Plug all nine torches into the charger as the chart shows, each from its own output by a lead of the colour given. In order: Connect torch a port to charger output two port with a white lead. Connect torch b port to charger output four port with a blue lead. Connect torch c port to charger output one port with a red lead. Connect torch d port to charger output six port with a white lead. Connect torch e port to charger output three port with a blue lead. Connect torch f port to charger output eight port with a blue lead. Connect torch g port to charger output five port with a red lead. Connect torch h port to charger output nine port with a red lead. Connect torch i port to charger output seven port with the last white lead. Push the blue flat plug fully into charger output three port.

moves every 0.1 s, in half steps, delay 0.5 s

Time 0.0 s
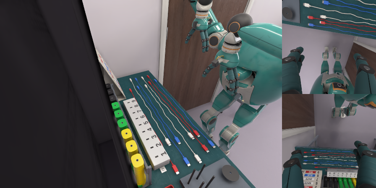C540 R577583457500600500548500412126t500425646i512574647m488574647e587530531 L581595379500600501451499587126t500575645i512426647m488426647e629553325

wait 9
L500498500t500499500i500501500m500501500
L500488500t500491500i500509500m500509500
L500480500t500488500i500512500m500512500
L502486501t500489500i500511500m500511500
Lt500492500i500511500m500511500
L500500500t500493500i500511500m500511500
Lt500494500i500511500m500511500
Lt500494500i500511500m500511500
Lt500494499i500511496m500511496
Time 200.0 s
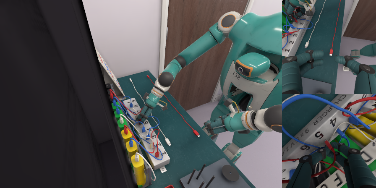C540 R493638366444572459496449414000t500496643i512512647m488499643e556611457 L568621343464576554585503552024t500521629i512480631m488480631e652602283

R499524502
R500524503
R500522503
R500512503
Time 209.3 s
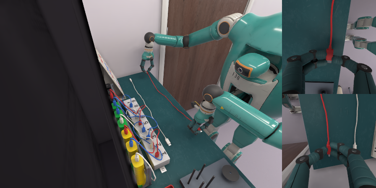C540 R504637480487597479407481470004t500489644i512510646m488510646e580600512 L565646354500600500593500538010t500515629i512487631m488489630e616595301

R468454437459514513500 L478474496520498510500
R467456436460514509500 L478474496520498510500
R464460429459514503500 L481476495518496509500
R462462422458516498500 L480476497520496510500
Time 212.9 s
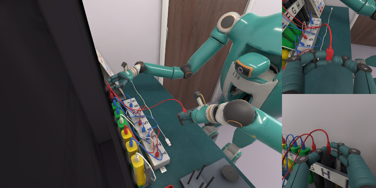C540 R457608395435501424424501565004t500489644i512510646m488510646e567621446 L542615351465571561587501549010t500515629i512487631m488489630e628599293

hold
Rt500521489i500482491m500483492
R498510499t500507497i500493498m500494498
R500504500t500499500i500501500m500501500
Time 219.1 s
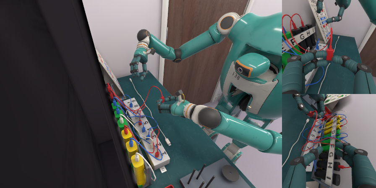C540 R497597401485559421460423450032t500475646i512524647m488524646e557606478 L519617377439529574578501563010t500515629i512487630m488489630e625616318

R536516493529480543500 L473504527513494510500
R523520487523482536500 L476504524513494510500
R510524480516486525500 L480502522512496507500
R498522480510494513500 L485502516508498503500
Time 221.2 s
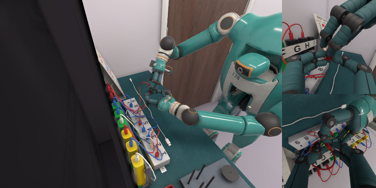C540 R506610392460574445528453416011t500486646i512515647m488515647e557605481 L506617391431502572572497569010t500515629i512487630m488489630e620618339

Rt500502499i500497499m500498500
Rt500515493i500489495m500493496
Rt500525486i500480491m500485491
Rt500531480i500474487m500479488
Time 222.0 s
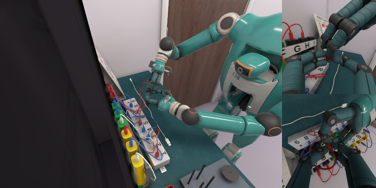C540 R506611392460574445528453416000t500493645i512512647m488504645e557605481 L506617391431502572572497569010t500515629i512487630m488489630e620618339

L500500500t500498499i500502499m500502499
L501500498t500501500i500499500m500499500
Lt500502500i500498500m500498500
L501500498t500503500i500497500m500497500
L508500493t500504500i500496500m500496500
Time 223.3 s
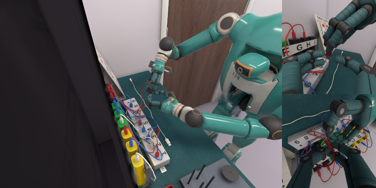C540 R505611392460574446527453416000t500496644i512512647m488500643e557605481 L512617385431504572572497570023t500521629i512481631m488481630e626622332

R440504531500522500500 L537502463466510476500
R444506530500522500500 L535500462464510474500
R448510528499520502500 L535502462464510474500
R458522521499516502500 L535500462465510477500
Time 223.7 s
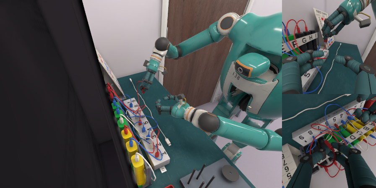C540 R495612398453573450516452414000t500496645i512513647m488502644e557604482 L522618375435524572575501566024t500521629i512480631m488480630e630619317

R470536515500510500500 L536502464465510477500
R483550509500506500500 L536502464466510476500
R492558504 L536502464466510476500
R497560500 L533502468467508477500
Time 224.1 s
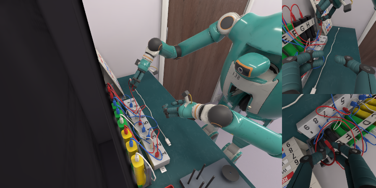C540 R482613405446573458502452413000t500496645i512513647m488502644e556604480 L530619366447554566580504560024t500521629i512480631m488480630e627609304

R500554500 L528502471472508481500
R502540501 L520502478478506486500
R502526501 L514500486486504492500
R501512498 L507500495494502495500
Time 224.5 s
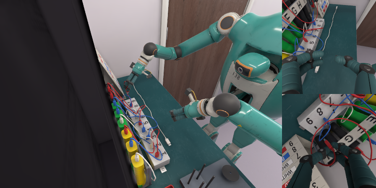C540 R476622408444573462496451413000t500496645i512513647m488502644e558607480 L538620357463577552585505553024t500521629i512480631m488480630e622598297

hold
hold
hold
hold
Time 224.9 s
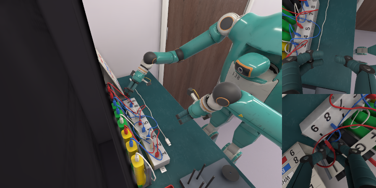C540 R476633408443573462496451413000t500496645i512513647m488502644e561610480 L544620351476590536588504548024t500521629i512480631m488480630e619592295

R503508502497500498500
R506518505494500495500
R503516502495500496500
R497510500
R494506498
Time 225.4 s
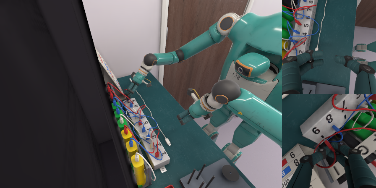C540 R476633408443573462496451413000t500496645i512513647m488502644e561610480 L545620350477591535588504547024t500521629i512480631m488480630e619591295

R494506498
R497506500
R502506501
R502508501
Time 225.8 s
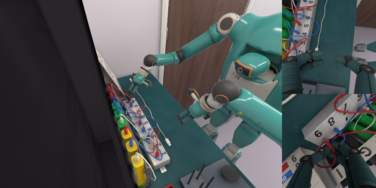C540 R477636408445573460495449414000t500496645i512513647m488502644e562611480 L545620350477591535588504547024t500521629i512480631m488480630e619591296

R497510500
R499510502t500516491i500483493m500494497
R500512503t500518490i500480492m500492496
Rt500521487i500478490m500489494
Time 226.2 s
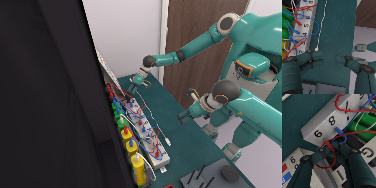C540 R476637408445573460495449414000t500496645i512513647m488502644e562611480 L545620350477591535588504547024t500521629i512480631m488480630e619591296

Rt500523485i500476488m500487493
Rt500524483i500473487m500485492
Rt500525482i500472486
R500508500t500525483m500485492
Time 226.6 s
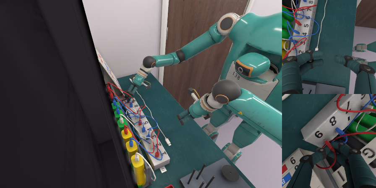C540 R476638408445573459495448415000t500496644i512513647m488502643e563612480 L545620350477591535588504547024t500521629i512480631m488480630e619591296

R497512500499500494500
R497518500499498492500
R497522500
R499526502
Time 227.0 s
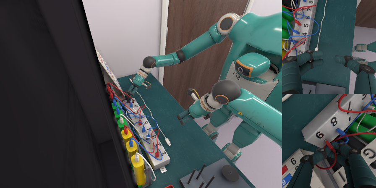C540 R476639408445573459495448415000t500498643i512513647m488501643e563612480 L545620350477591536588504547024t500521629i512480631m488480630e619591296

R500524500502500497500
hold
R502512501
R502504501
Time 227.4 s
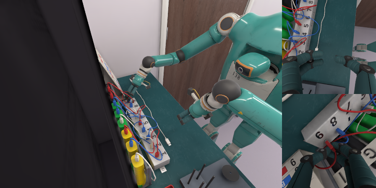C540 R475639408447574458495447415000t500499643i512514647m488501643e562611480 L545620350477591535588504547024t500521629i512480631m488480630e619591296

R500502500
hold
hold
hold
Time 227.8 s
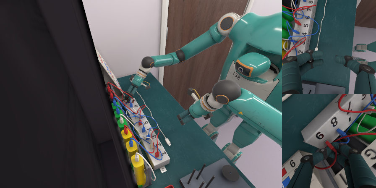C540 R475640408447574457495447415000t500499643i512514647m488501643e562611480 L545620350477591536588504547024t500521629i512480631m488480630e619591296

R499500502497500498500
R499498502494500498500
R499500502496500499500t500522485i500473487m500487493
R500504500t500517490i500478491m500492496
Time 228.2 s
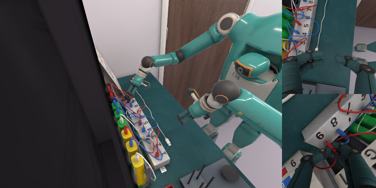C540 R475639408448574458494448415000t500499643i512514647m488501643e562611480 L545620350477591535588504547024t500521629i512480631m488480630e619591295

R500510500t500512493i500483493m500496498
R500516500t500510495i500484494m500497499
R500522500t500513493i500482493m500494498
R502526501t500516491i500479491m500491496
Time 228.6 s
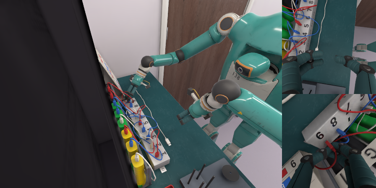C540 R475639409449574456493446416000t500499643i512514647m488501643e562611480 L545620350477591535588504547024t500521629i512480631m488480630e619591295

R502526501t500518489i500476490m500489495
Rt500520487i500474488m500486493
R503514500t500522485i500471487m500484492
R503504500t500522484i500470486m500483491
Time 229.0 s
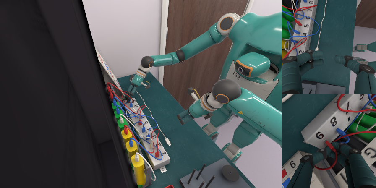C540 R475640408448573455494445417000t500498643i512514648m488503644e563611480 L545620350477591535588504547024t500521629i512480631m488480630e619591296

R500502500m500484491
Rt500523484
hold
hold
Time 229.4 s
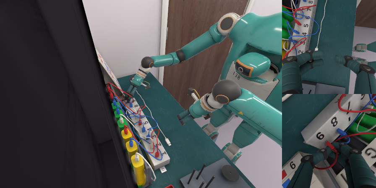C540 R475640409448573455494444417000t500500642i512515648m488502644e563611480 L545620350477591536588504547024t500521629i512480631m488480630e619591296

R500500500498498499500
R500496500497498498500
R500494500497498498500t500521486i500472487m500487493
R498492499t500516490i500477490m500491496
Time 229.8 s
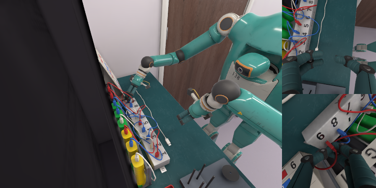C540 R475640409449574456494445417000t500500643i512515648m488501643e562611480 L545620350477591535588504547024t500521629i512480631m488480630e619591295

R498496499t500511494i500482493m500496498
R500504500t500510495i500484494m500497499
R502510501
R502516501500500500500i500484493
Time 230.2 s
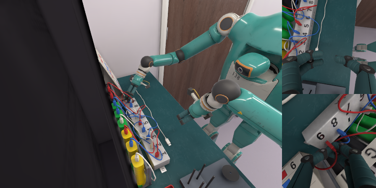C540 R475640409450574454494444417000t500499643i512515648m488501643e562611480 L545620350477591535588504547024t500521629i512480631m488480630e619591295

R500524500
R502528501t500513493i500481492m500493497
R502528501t500515491i500478491m500491496
R503520500t500518489i500475489m500488494
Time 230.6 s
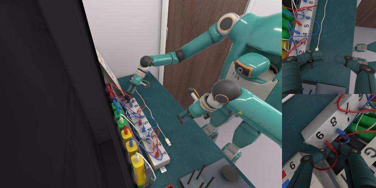C540 R475640409450573453494444418000t500498644i512514648m488502644e562611480 L545620350477591535588504547024t500521629i512480631m488480630e619591295

R503510500t500520487i500473488m500486493
R503500500t500522485i500471486m500484491
R501498498t500523484i500470485m500484491
hold
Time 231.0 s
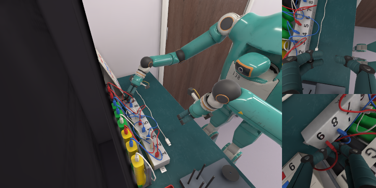C540 R475641409450572453495443418000t500500643i512515648m488503644e563611480 L545620350477591535588504547024t500521629i512480631m488480630e619591296

hold
hold
Rt500523484 Lt500503500i500496500m500496500
Rt500513491i500479490m500493496 Lt500510500i500490500m500490500
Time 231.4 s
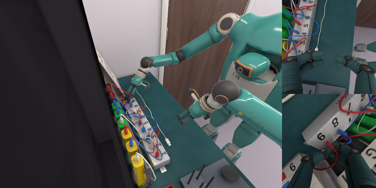C540 R475641409450573453494443418000t500500643i512515648m488501643e562611480 L545621350477591536588503547024t500521629i512480631m488480630e619591295

Rt500494499i500494496m500508501
Rt500480502i500505498m500519503
R502502501t500479503i500508499m500521504
Rt500483503i500508500m500519504
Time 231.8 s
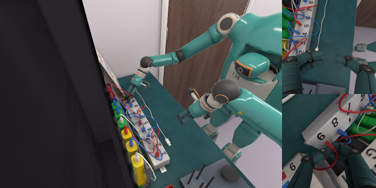C540 R475641409450573453494444418000t500500643i512515648m488501643e562611480 L545620350477591535588504547025t500522629i512480631m488479630e619591295

Rt500493501i500507500
Rt500495501m500502500
Rt500495501
Rt500494501
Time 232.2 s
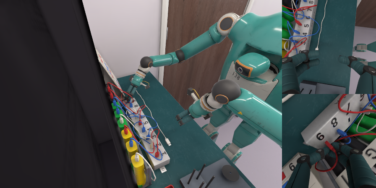C540 R475641408450573453494444418014t500484644i512517646m488514645e562611480 L545620350477591535588504547043t500531629i512471631m488470630e619591295

R501504498t500493502m500499500
R502504497t500493502m500499500
R505504497t500493503i500501501
R512498504t500493502i500500501e509508505 L496502499497506500500
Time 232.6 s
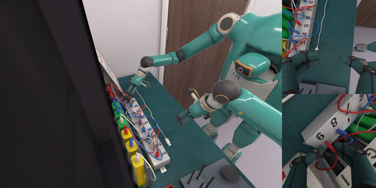C540 R475640408450573453494443418024t500481644i512522646m488522647e562611480 L545620350477591535588504547044t500531629i512470631m488470630e619591296

R520488516 L492504497496514502500
R527474537501506496500 L488504496493524502500
R527460557499514492500t500504500i500496500m500496500 L482506494490534503500
R516460576497524485500t500507499i500494499m500493499 L479508494488540503500
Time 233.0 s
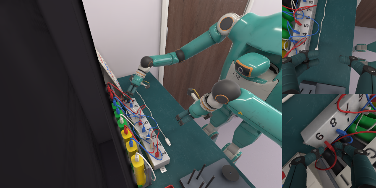C540 R475640408450573453494443418026t500479645i512523646m488521647e562611480 L545620350477591535588504547044t500531629i512470631m488470630e619591296

R505464591494532478500t500507499 L477510490488544503500
R492466601494540475500t500505498 L475510490488548503500
R484470604495544471500t500513495i500491497m500491497 L476510491486548504500
R482480603496544469500t500505499i500497500m500497499 L476510491486546504500
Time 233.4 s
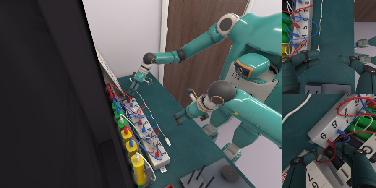C540 R481634415450574456489444418031t500474646i512522647m488523647e565611486 L542621349482592535595507530044t500531629i512470631m488470630e615588297

R482490600499544469500t500511496i500492497m500491497 L476508491486546504500
R482510600507542465500t500495503i500503502m500504502e478470503 L476510491486548504500
R483530596511538463500 L476510491486546504500
R484548592515534461500t500493503 L476510491486546504500
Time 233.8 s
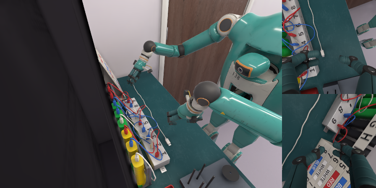C540 R480627437453582466455445429014t500484644i512516646m488515646e566606494 L537624348492595530599511494044t500531629i512470631m488470630e609583301

R485558587518532461500 L478512493486548504500
R488560574517528465500i500501500m500501500 L479522494486548504500
R490558558514520473500 L484534495485546506500
R496546535508512483500 L490552497485546506500
